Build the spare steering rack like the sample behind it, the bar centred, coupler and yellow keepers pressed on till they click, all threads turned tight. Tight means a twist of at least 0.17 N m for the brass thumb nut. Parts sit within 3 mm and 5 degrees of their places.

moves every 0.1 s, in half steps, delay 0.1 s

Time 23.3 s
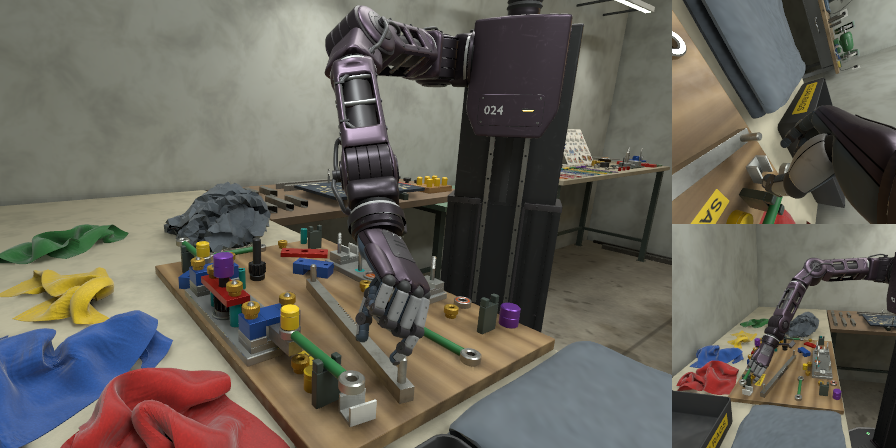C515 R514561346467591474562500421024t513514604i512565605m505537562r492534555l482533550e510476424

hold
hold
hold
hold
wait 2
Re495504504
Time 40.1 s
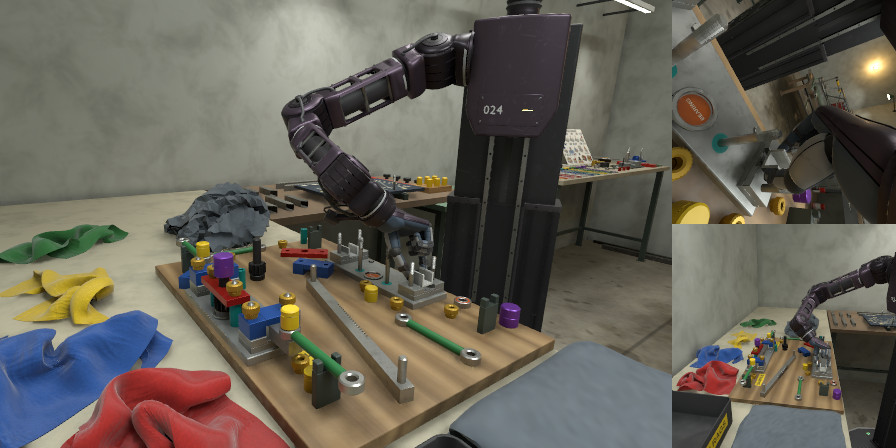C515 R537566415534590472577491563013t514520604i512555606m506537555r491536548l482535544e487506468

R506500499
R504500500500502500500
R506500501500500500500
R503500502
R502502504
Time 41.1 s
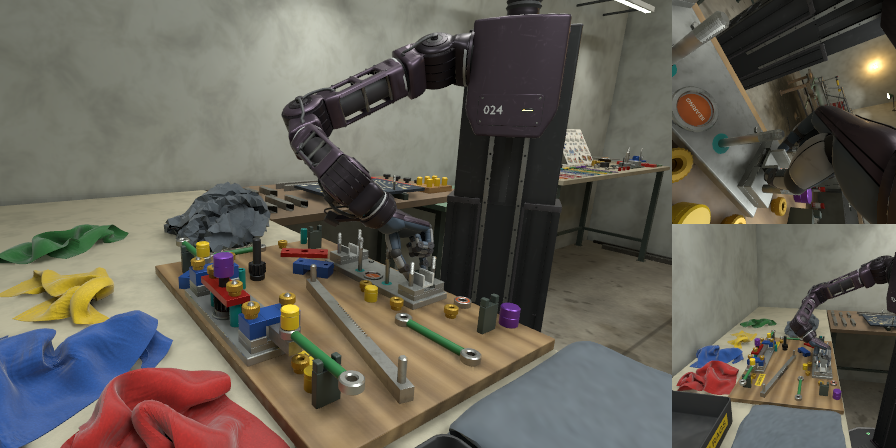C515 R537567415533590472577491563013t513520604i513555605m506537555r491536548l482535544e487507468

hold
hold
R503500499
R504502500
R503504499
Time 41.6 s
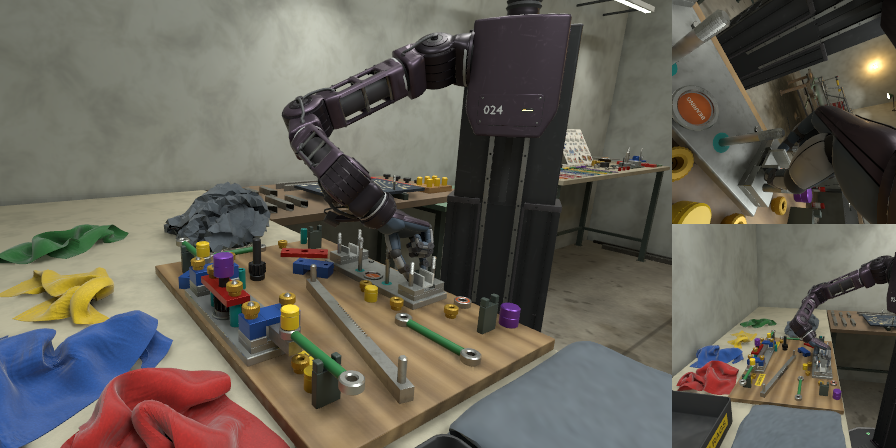C515 R537567415533590472577491563013t513520604i512555605m506537555r491536548l482535544e487507468

R503506499
R503508499
R503510499t500509498i501491498
Rt501510498i502490498m500500499
Rt502511498i502488497r500501499
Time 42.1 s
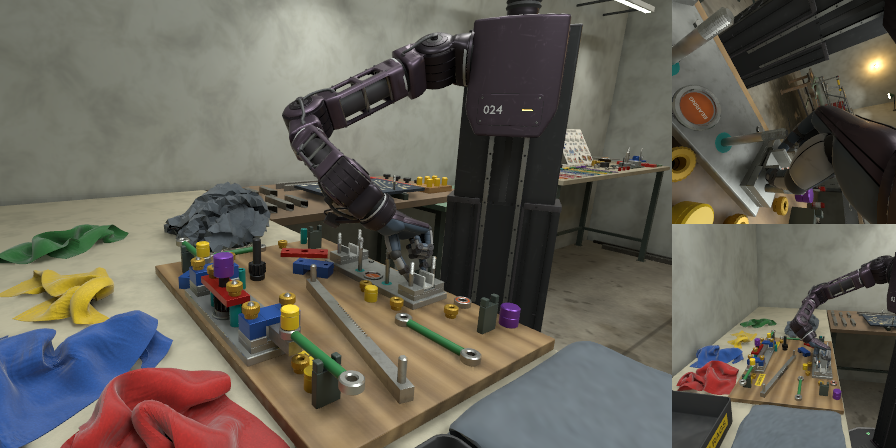C515 R537568415533590471577492563013t512521604i512555606m506537555r491536548l482535544e487507468

Rt502512497i502486496l500500499
Rt502514497i502484495m500500499
Rt503514496
R503500499
R504486500i503484495
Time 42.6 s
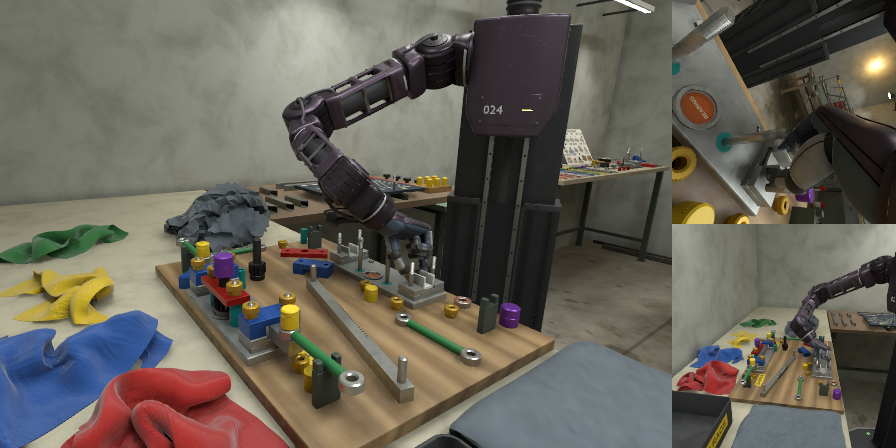C515 R537568415533590471577492563012t511522604i512555606m506537553r492536547l482535543e487507468

R503480499
R503484499t502510498i502489497
R502494501t501506499i501493498
Rm500500501l500500501
Ri500493498r500499501
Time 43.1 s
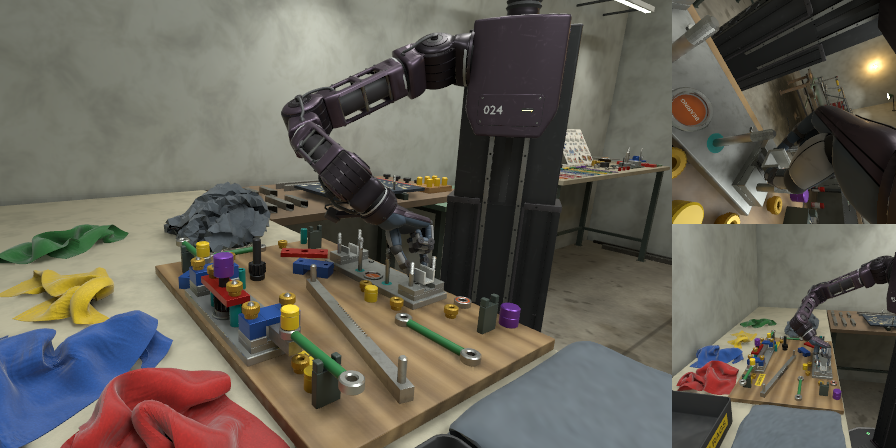C515 R538565415533590472577491563013t514521604i513555606m506537553r492536547l482535543e487506469

hold
R502502501
R502504501500502500500
R502506501
R501504503
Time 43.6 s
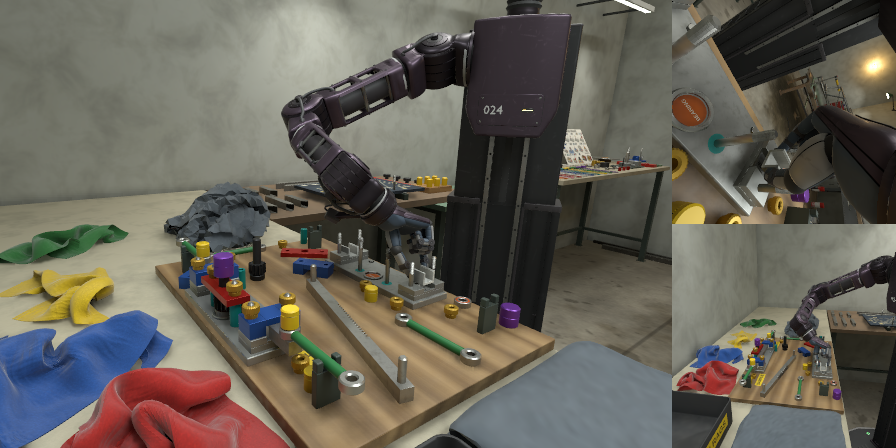C515 R538566415533590472577491563013t514520604i512555605m506537554r492535548l482535544e487506469

R500502500
R501502498
R502502497
R504500498
R506500499500502500500
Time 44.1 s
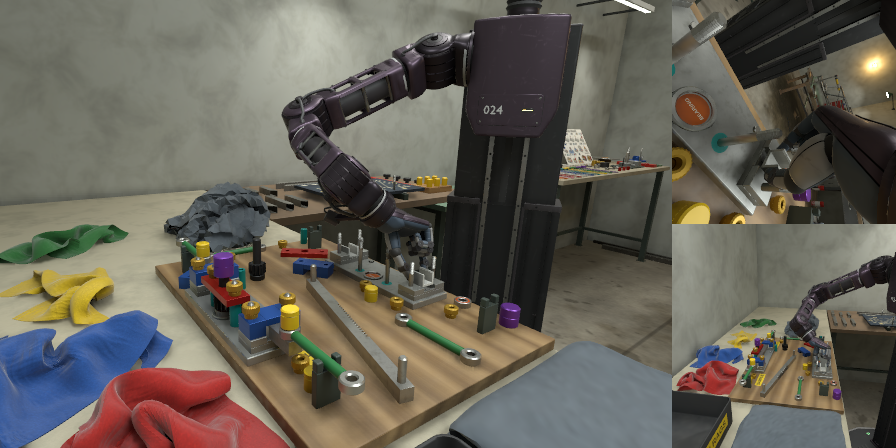C515 R537566415533590472578491562013t514521604i512555606m506537554r492535548l482535544e487507469

R507500500
hold
R502500504499498502500
hold
R500500504500498500500
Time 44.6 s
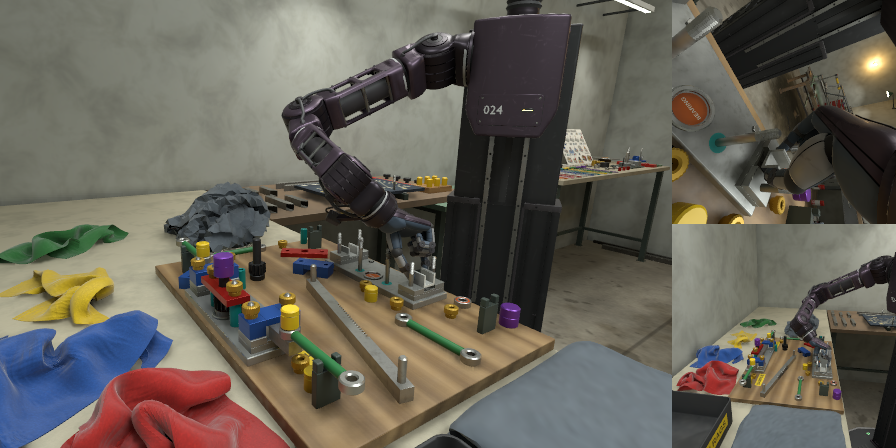C515 R538566415533590471578491562013t514520604i512555605m506537554r492535548l482535544e487507469

hold
R499502502500502500500t499507498m500500501l501500501
R499502497
hold
R504500498
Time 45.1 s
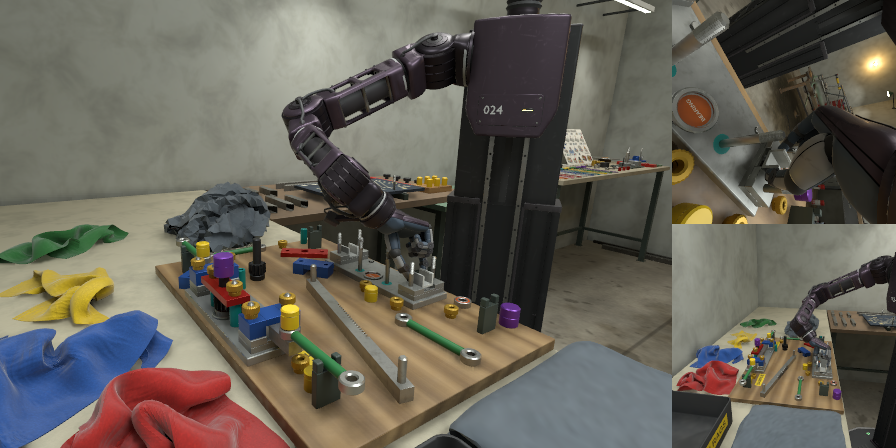C515 R537567415533590471578491562013t513521604i512555605m506537554r492535548l482535544e487507469

hold
R504500500
hold
R502504501
R502506501
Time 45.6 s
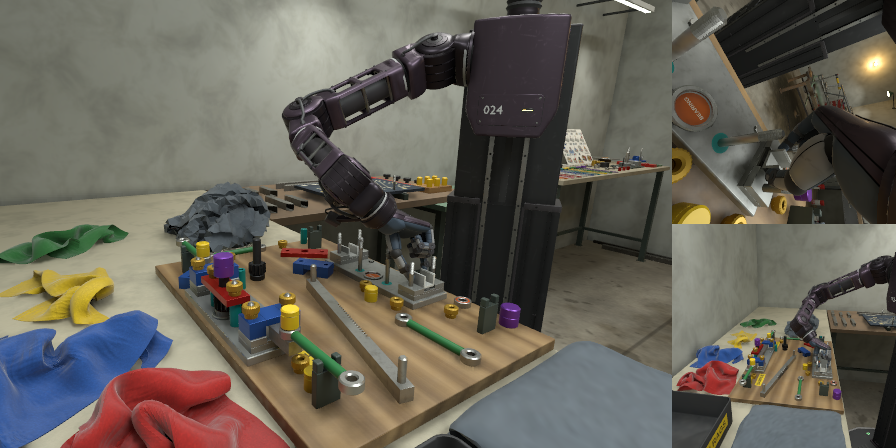C515 R538567415533590471578491562013t512521604i512555605m506537555r492535548l482535544e487507469

R503508499
R503508499t501508499i501492498
Rt502509499i501490498m500500499l500500499
Rt503510498i502488497r500501499
Rt503512497i502487496
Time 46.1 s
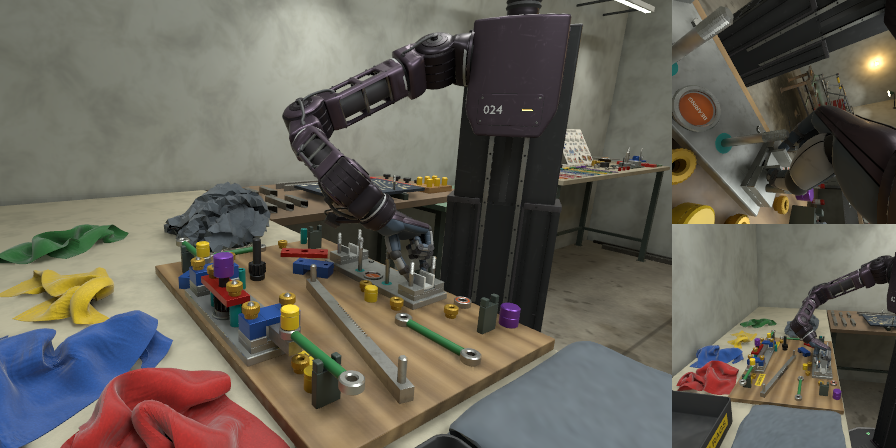C515 R537568415533590471578492562012t511521604i512555606m506537554r492535548l482535544e487507469

Rt503513497i502485496
Rt504514497i503484495m499501499r500500499
R504500500
R504486500
R503480499t504515496i502485495
Rt502513497i501488496l500500499
